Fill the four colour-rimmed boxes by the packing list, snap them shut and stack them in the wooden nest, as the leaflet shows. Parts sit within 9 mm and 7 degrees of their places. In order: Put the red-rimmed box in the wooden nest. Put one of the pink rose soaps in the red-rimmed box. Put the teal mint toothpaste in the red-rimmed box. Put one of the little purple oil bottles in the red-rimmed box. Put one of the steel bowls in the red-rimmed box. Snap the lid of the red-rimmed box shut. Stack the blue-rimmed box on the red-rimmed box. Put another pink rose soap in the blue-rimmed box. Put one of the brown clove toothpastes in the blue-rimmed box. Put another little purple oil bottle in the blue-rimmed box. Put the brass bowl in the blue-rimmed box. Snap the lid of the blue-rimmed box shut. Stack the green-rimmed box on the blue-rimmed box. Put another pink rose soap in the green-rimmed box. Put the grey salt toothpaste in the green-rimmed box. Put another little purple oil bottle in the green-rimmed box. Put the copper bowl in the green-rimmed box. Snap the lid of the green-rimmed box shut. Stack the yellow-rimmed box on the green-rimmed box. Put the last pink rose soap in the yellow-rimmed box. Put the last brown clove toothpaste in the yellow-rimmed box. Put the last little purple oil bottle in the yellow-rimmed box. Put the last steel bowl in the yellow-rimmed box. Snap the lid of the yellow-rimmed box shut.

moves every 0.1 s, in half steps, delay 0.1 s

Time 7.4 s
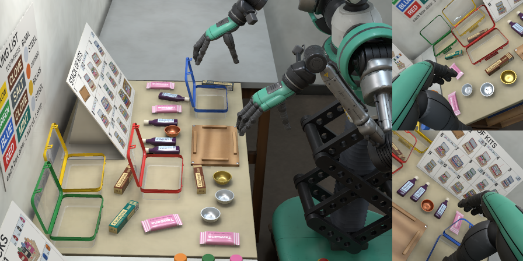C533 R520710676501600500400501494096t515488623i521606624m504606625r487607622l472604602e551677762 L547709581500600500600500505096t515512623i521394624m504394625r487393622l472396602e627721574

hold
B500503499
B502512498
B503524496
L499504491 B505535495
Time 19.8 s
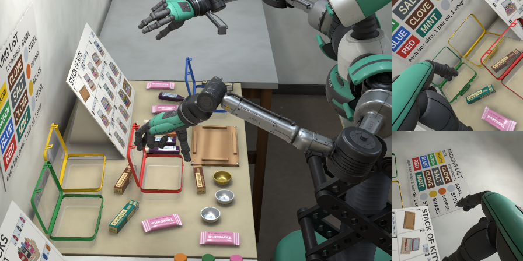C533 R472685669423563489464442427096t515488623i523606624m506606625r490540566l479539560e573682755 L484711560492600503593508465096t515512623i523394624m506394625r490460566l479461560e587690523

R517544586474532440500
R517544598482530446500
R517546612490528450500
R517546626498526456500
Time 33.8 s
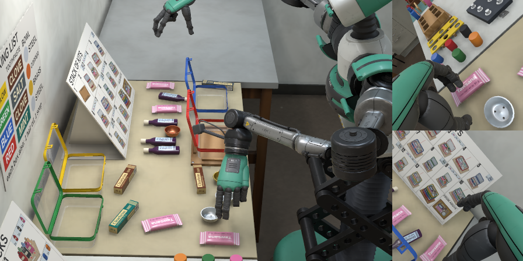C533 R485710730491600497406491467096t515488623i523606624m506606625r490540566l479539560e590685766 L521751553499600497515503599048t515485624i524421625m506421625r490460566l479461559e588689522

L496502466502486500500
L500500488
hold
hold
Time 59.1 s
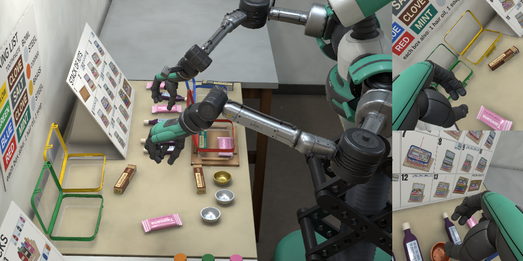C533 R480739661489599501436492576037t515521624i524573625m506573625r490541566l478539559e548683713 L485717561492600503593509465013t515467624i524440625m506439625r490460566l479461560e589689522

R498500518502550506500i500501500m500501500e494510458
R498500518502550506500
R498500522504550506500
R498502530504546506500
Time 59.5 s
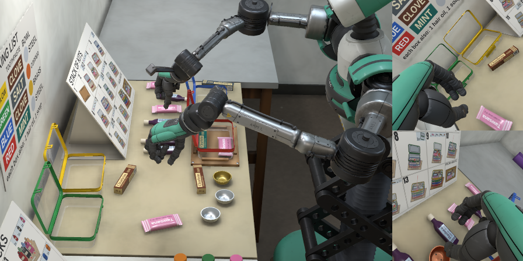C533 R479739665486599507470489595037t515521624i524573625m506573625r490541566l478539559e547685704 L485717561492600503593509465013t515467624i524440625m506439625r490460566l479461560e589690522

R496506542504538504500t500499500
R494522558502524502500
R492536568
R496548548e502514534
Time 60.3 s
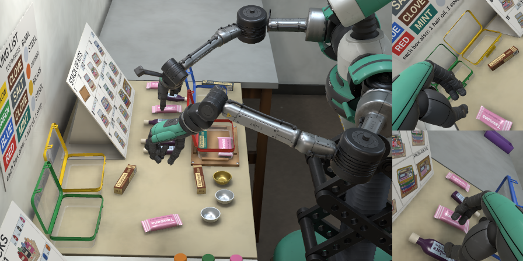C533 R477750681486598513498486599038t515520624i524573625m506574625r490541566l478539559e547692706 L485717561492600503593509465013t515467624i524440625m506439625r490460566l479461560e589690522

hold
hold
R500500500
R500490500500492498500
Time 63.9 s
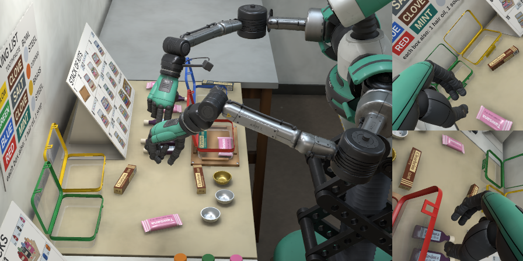C533 R483743636492599514478512403036t515521625i524572625m506572625r490540567l478539560e548694713 L485717561492600503593509465013t515467624i524440625m506439625r490460566l479461560e589690522

R502540502504466504500
R502526500502478502500
R502512500
R500502502500498500500
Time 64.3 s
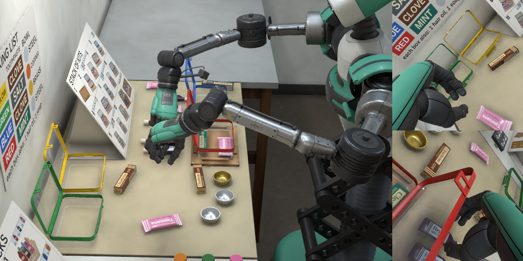C533 R483752637486598514503514401035t515521625i524571625m506571625r490540567l478539560e548699710 L485717561492600503593509465013t515467624i524440625m506439625r490460566l479461560e589690522

hold
hold
R502518506500504500500
R502538510500506500500e504510512
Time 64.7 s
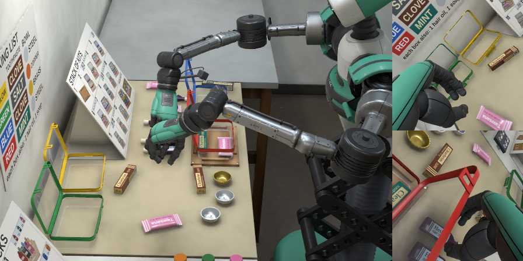C533 R483752637486598513504514401035t515521625i524571625m506571625r490540567l478539560e548700710 L485717561492600503593509465013t515467624i524440625m506439625r490460566l479461560e589690522

R502544508
R502538502
R502532500
R500522500t500504499i500498500m500498500
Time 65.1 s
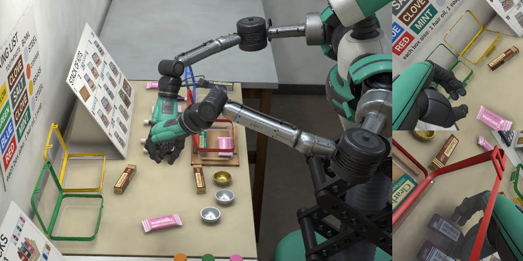C533 R483762638486598514502514401035t515521625i524571625m506571625r490540567l478539560e548703711 L485717561492600503593509465013t515467624i524440625m506439625r490460566l479461560e589689522

R500514500t500506499i500495500m500496500
R500512500t500506500m500496500
Ri500495500m500496500
Rt501498500i500500501m500499500
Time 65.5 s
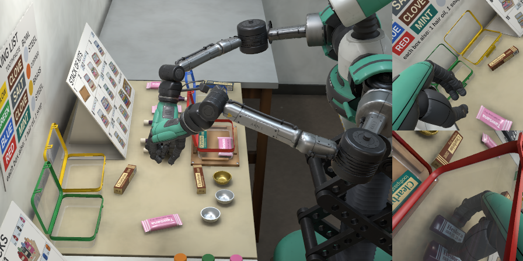C533 R483764638486598514502514401027t514526624i524568625m506568625r490540567l478539560e549704710 L485717561492600503593509465013t515467624i524440625m506439625r490460566l479461560e589689522

Rt501507498i499497499m500498499r500500499l500500499
Rt502516496i499494498m500495498r500500497l501500497
R500496502t502522494i499490497m499492497
R500484500r500500497l501501497
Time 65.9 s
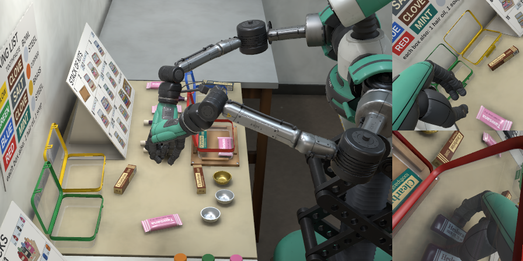C533 R483764638486598514502514401025t515527624i524567625m507567625r490540565l479539558e549705710 L485717561492600503593509465013t515467624i524440625m506439625r490460566l479461560e589689522

R500466498500502500500i499489497m499490497r500500497l501500497
R496448490498510500500m500490497l500500498
R490434480496520500500t502520494r500500497l500500498
R484424468494534498500t501509497i499495499m500495499r500500497l500500498e494458488
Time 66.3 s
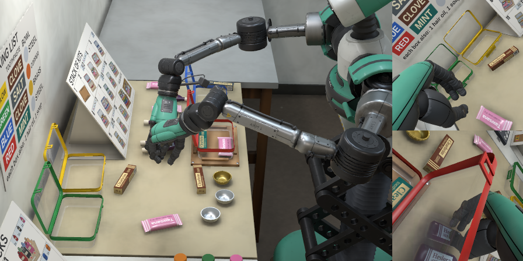C533 R482756637487598513496513401000t516543620i523557623m506559622r491540561l479539555e548702711 L485717561492600503593509465013t515467624i524440625m506439625r490460566l479461560e589689522

R482418464492546498500t500502500l500501498
R490424474492544500500t499487505i501506502m500505503r499500506l500500506
R500454488494524500500t499485505i501506502m501507503r500500505l500499504
R502486500498508500500r500500503
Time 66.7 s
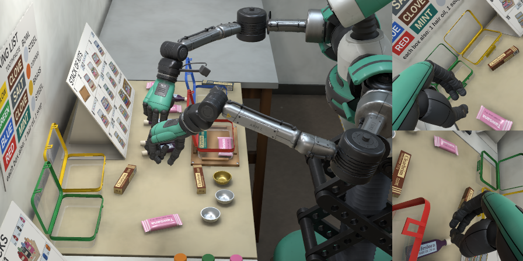C533 R480740630492599511468508405005t516540622i523559624m506559624r490540563l479539556e547693709 L485717561492600503593509465013t515467624i524440625m506439625r490460566l479461560e589690522

Rm500502501r500500502l500500502
hold
hold
B502500500
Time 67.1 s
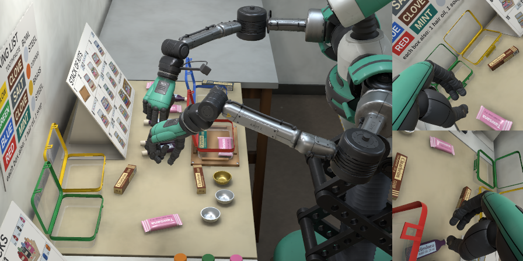C533 R480740631492599511467508406016t515531624i523562625m506563625r490540565l479539559e547692710 L485717561492600503593509465013t515467624i524440625m506439625r490460566l479461560e589690522

B509501500
B517502500
B522503500
B522502500
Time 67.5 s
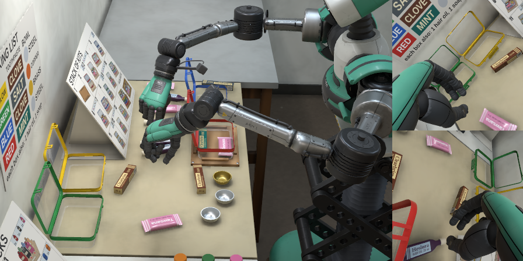C533 R476740630492599511467508406016t515531624i523562625m506563625r490540566l479539559e543692709 L481717561491600503593509465013t515467624i524440625m506439625r490460566l479461560e586690522

B517502500
B508501500
hold
hold
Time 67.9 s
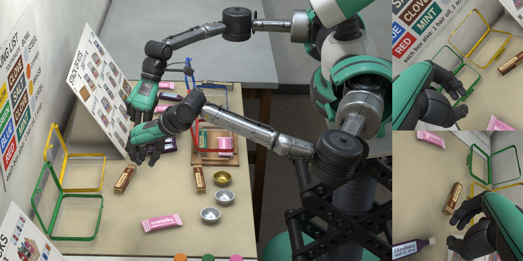C533 R469741630492599511467508406016t515531624i523562625m506563625r490540566l479539559e536692708 L473718560492600503593509465013t515467624i524440625m506439625r490460566l479461560e579690521

hold
hold
R496510504500488498500t500498500i500502500m500502500
R502516510500476498500t500496500i500504500m500504500
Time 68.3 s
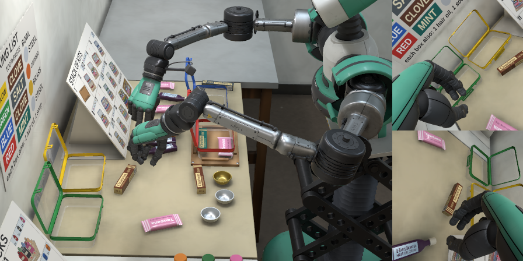C533 R469740630492599511468508406016t515531624i523562625m506563625r490540566l479539559e537692708 L474718560492600503593509465013t515467624i524440625m506439625r490460566l479461560e579690521

R510522514498464500500m500503500
R516526518498456500500t500497500i500503500m500503500
R516530518500452500500t500498500i500503500m500502500 L500498500
R518530516500452498500t500497500i500503500m500503500
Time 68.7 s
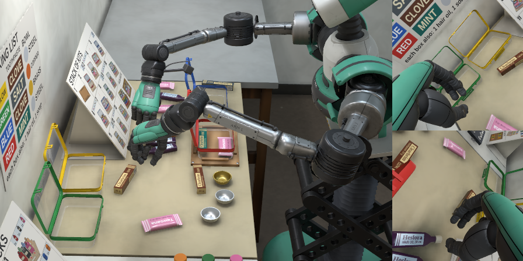C533 R471745633489599508496507400025t515527624i523567625m506567625r490540566l479539559e537697708 L474717560492600503593509465013t515467624i524440625m506439625r490460566l479461560e579690521

R518528516500454498500i500503500m500503500
R516524516500458498500t500497500i500503500m500503500
R514520512500464498500
R510514508500474500500
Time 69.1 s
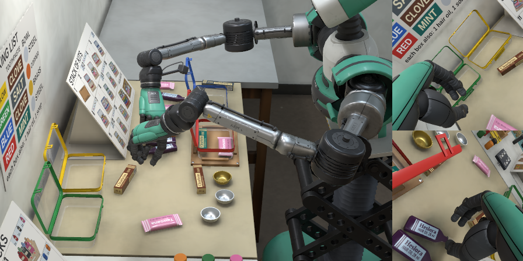C533 R475751636488599504528507404031t515524624i523570625m506570625r490540566l479539559e537701706 L474717560492600503593509465013t515467624i524440625m506439625r490460566l479461560e579690521

R506508504500486500500
hold
R500500502
hold
hold
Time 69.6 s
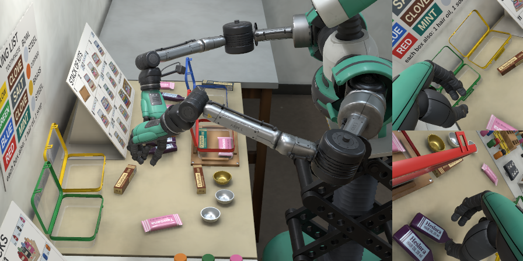C533 R476753637488599502537507407033t515523624i523571625m506571625r490540566l479539559e537702704 L474717560492600503593509465013t515467624i524440625m506439625r490460566l479461560e579690521

hold
R500518502e500502502
R502538504e502510502
R502544502
R500538500500500502500
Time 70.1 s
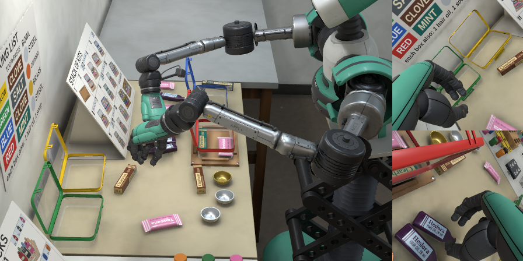C533 R476757637488599503537507407033t515523624i523571625m506571625r490540566l479539559e537703704 L474717560492600503593509465013t515467624i524440625m506439625r490460566l479461560e579690521

R500532500
R500524502t500502500i500498500m500497500
R500514500t500504500i500496500m500495500
hold
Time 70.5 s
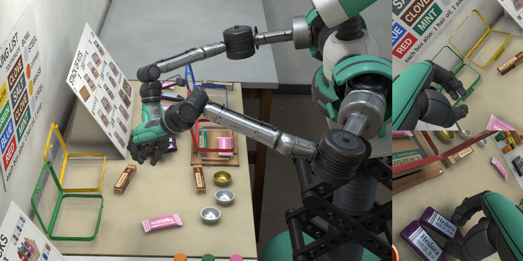C533 R476764637487599503537507407032t515524624i523571625m506570625r490540566l479539559e538707704 L474717560492600503593509465013t515467624i524440625m506439625r490460566l479461560e579690521

R502502500t500500501i500496500m500495500
Ri500501500m500499500
Rt501509498i500498499m500497498r500500499l500500499
Rt502518495i499494498m500494497r500500497l501500497
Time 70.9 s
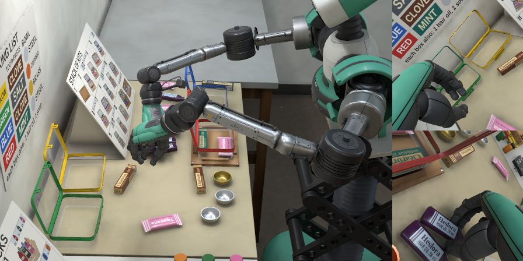C533 R476765637487599502537507407028t515524625i524567625m506566626r490540566l479539559e538707704 L474717560492600503593509465013t515467624i524440625m506439625r490460566l479461560e579690521

R500498500t502522493i499491498m500491497
R500484500t501520494r500500497l501501497
R498466498500502500500i499490497m500489496r500500497
R486448492500510498500i499489497l500500498
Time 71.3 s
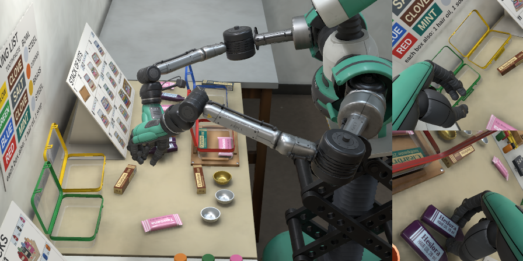C533 R476764637487599503537507407025t516528624i524568625m506567625r490540563l479539556e538707704 L474717560492600503593509465013t515467624i524440625m506439625r490460566l479461560e579690521

R474436484498522498500r500500497l500500498
R468424474496536498500
R472412474496546498500i498491498m499489496r500501497l500501498e494456502
R494404486496552498500e498454542
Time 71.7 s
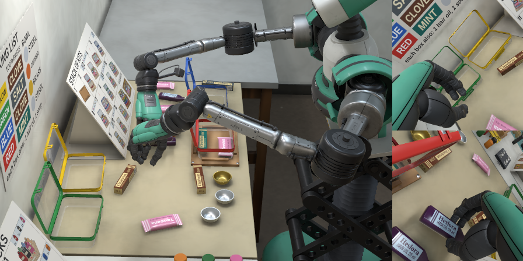C533 R471751634489599503522505403024t515527624i524567625m507567625r490540559l479540554e537701701 L474717560492600503593509465013t515467624i524440625m506439625r490460566l479461560e579690521

R522402500494554498500e507456580
R544406510494554498500t502519494i499490497r500501499l500501499
R556412514494554498500
R568422516492554498500
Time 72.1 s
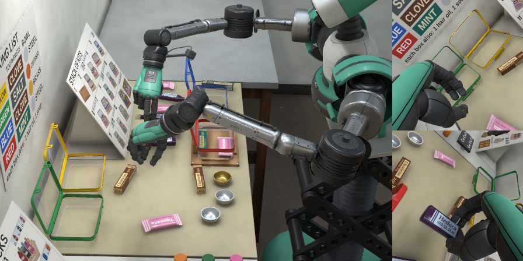C533 R474731633492600503483502401024t515528624i523567625m506567625r490541557l478541552e538691715 L474717560492600503593509465013t515467624i524440625m506439625r490460566l479461560e579690521

R580434519492552498500r499501499
R590450523492552500500
R596468525494552500500e540460566
R602488525494554500500
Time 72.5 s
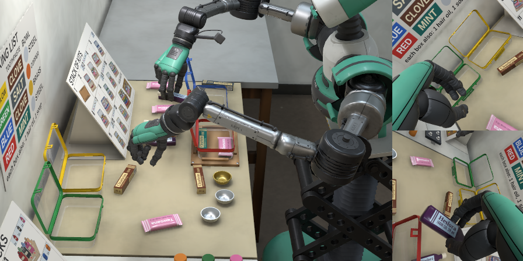C533 R490716637493600501446497416024t515527624i524567625m506566625r490542556l478542551e545682732 L474717560492600503593509465013t515467624i524440625m506439625r490460566l479461560e579690521

R602504521494554500500
R594530513494552500500
R584556507496552500500
R564580500498554502500
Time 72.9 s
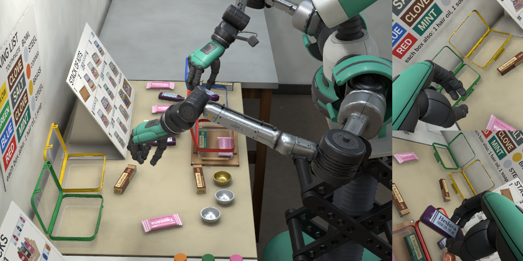C533 R512717642491600498418492443024t515527624i524567625m506566625r490542556l478542551e552678742 L474717560492600503593509465013t515467624i524440625m506439625r490460566l479461560e579690521

R542594496498554504500e466516456
R516598498496552504500
R498592502498548504500
R488578504498538504500
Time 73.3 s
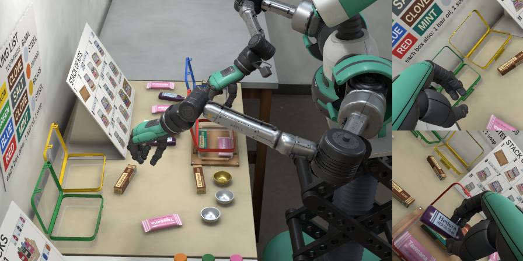C533 R521736642488599499403488479024t515527624i524567625m506566625r490542556l478542551e546682734 L474717560492600503593509465013t515467624i524440625m506439625r490460566l479461560e579689521

R486556504500528504500
R490530504500516502500e490512480
R498510502
hold
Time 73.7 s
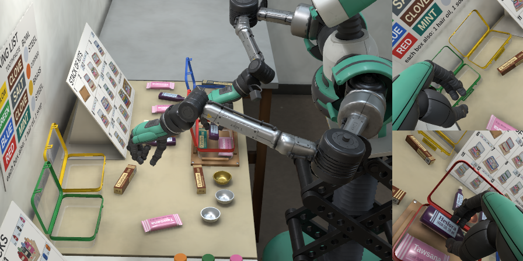C533 R518748643486599500401486501024t515527624i524567625m506566625r490542556l478542551e542689728 L474717560492600503593509465013t515467624i524440625m506439625r490460566l479461560e579690521

hold
hold
hold
R498510500498498500500
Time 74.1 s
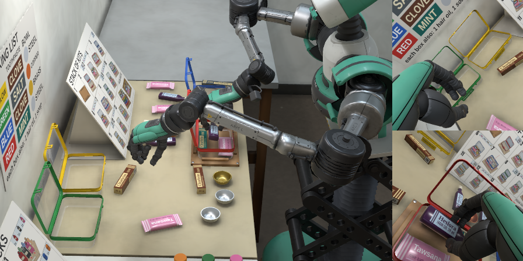C533 R518748643486599500401486501024t515527624i524567625m506566625r490542556l478542551e542688727 L474717560492600503593509465013t515467624i524440625m506439625r490460566l479461560e579690521

R498522502494496500500
R500528502
R502528502498498500500
R500526500
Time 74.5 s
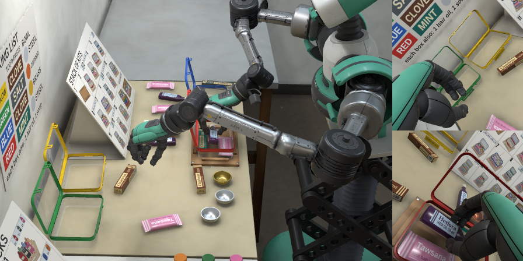C533 R518753643486599498401486499024t515527624i524567625m506566625r490542556l478542551e542691729 L474717560492600503593509465013t515467624i524440625m506439625r490460566l479461560e579690521

R500524500
R500518500
R500512502t501515496i499493498m499492497
R500506502t500505499i500498499m500497499
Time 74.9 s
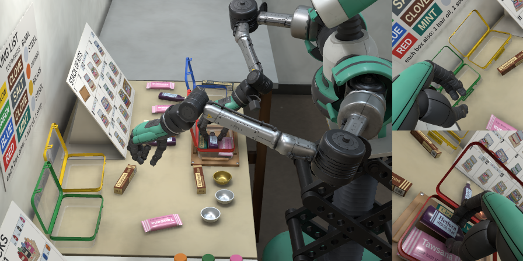C533 R518758643486599497401486499024t515527624i524567625m506566625r490542556l478542551e542694729 L474717560492600503593509465013t515467624i524440625m506439625r490460566l479461560e579690521

Rt500499500i500501500m500501500
Rt500499500i500501500
Rt500498500i500502500m500502500
Rt500498500i500502500m500502500
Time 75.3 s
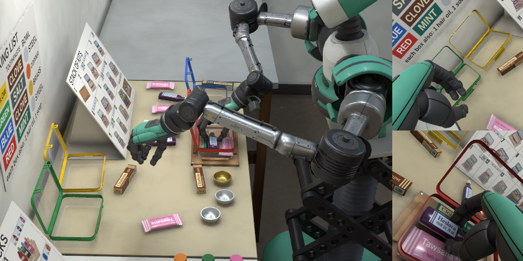C533 R518758643486599497401486499028t515526624i524569625m506568625r490542556l478542551e542694729 L474717560492600503593509465013t515467624i524440625m506439625r490460566l479461560e579690521

Rt500496500i500503500m500503500
Rt500495500
Ri500501500
Rt500496500
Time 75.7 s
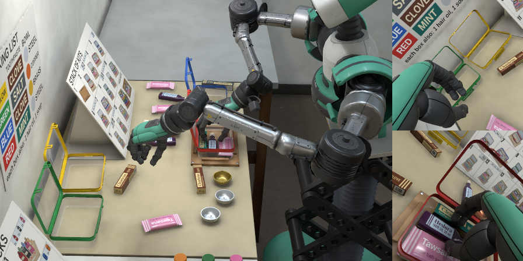C533 R518758643486599497401486499034t515523624i524572625m506571625r490542556l478542551e542694729 L474717560492600503593509465013t515467624i524440625m506439625r490460566l479461560e579690521

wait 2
R502498500
R502492500
R500484500t500500501e500486500
R500476500m500501499r500500503l500499502
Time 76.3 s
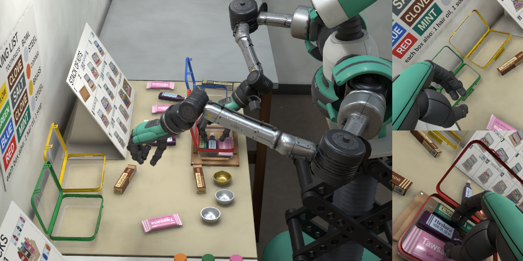C533 R518758643486599497401486499037t515520624i524572625m506572625r490542556l478542551e542694729 L474717560492600503593509465013t515467624i524440625m506439625r490460566l479461560e579690521

R500472498i500501500m500501500r500499504l501497503
R500482500r500498507l501498505
R500492500l500499503
Rr500500504l500500502
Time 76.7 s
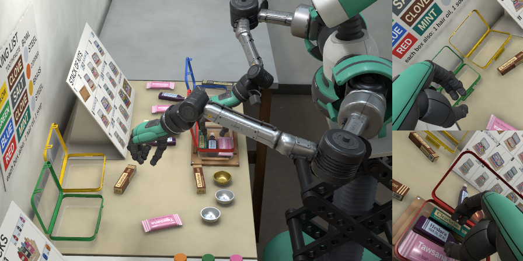C533 R518753643486599497401486499037t515521625i524572625m506573625r490541561l479539555e543691729 L474717560492600503593509465013t515467624i524440625m506439625r490460566l479461560e579690521

Rr500500502l500500502
R502494500r500500502 L504500502500502500500
R506472500l501500502 L520512512500512500500
R510446500500498500500 L538524524500526498500t500501500i500499500
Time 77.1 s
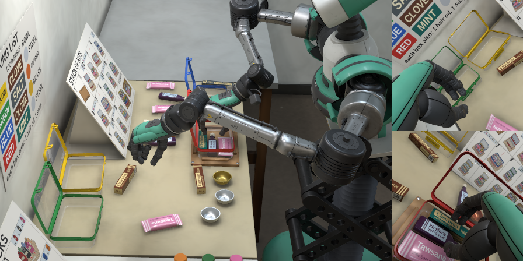C533 R519752643486599497401486499037t515521625i524573625m506573625r490540565l478539558e543691729 L475718561492600503593509464013t515467624i524440625m506439625r490460566l479461560e579690521

R518420502500494498500e510458514 L558538536498538498500
R522402504500492498500t500501500l500500501e514448520 L570546544498548498500
R518396516500492498500e522452528 L576548547498552496500
R508402532500492498500e532462542 L576550547498552496500
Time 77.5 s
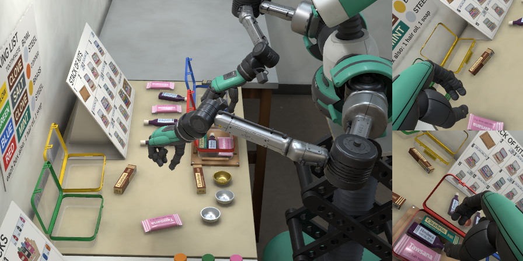C533 R522734644487599497401487495037t515521625i524573625m506573625r490540566l479539559e545683732 L488726568494600504578507438014t515468625i524439625m506439625r490460566l479461560e585691518

R490416554500492498500e548474566 L574550548498552496500
R473436574502492498500e563488582 L576552549498552496500m500499500
R461456588502492498500e573500582 L576550549496552496500
R455472592500492498500i500499501m500499500 L576550549496552496500t500501500i500499500
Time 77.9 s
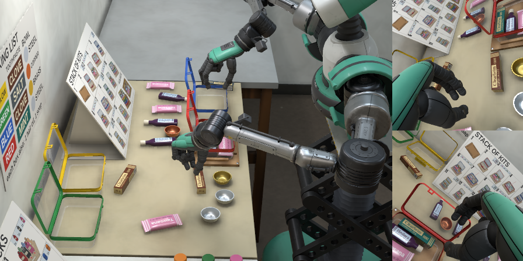C533 R519718657488599497401488488036t515521625i524573625m506573625r490540566l479539560e555677745 L504737578498600503549504413014t515468624i524439625m507438625r490460566l479461560e590693517

R449480594500492498500 L572548546496550498500
R447488594500492498500i500499500 L568546544498546498500
R445494592500492500500 L556538536498538498500
R445498592502492500500 L542528526498528498500
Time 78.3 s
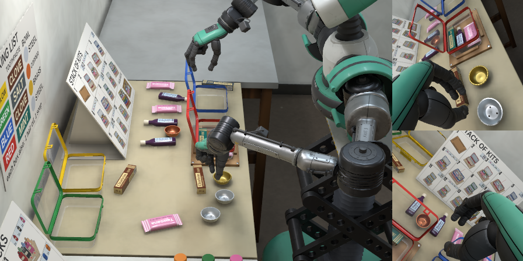C533 R507714677490599496402489482035t515521625i524572626m506572625r490540566l479539560e570682760 L520748588500600501515501401016t515469625i524438625m507438625r490460566l479461560e591694517

R445498594502492500500 L522514514500516498500
R445500592500492500500
R445500592500492500500e528504512 L500500500500500500500
R445502592502492498500e522500510
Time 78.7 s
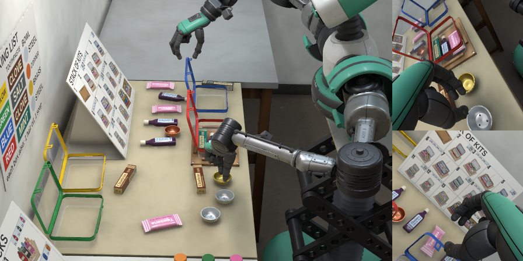C533 R495714697490599496403490476035t515521625i524572625m506572625r490540566l479539560e580686766 L524750590500600500505500400016t515469625i524438625m507438625r490460566l479461560e590695517

R447502592502492500500
R447504592502492500500t500501500
R447504588502492500500
R451508580502494500500
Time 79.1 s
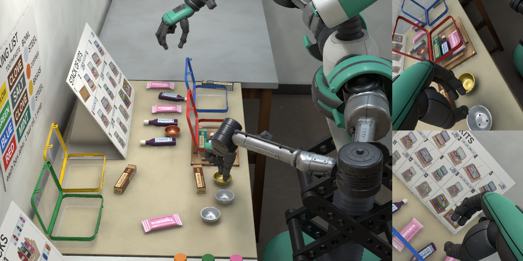C533 R483715717492600497405491470035t515522625i524572625m506572625r490540566l479539560e583686767 L524750590500600500505500400016t515469625i524438625m507438625r490460566l479461560e590695517

R464518560500494500500
R478526538500496500500
R490518518
R498506506
